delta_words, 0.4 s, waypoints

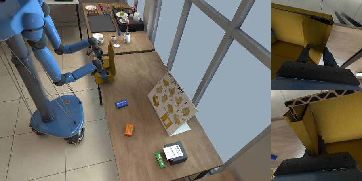R -149 1167 1187, 35 93 10, -27 0 96, 13. L -226 1118 1401, 34 94 -5, -22 13 97, 45. Base. Camera 1971, 7 73 68, 100 -9 0

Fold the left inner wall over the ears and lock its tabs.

R down 3 tipright 1 close 9 L right 3 down 34 away 9 tipaway 8 ccw 3 close 1 B500500500
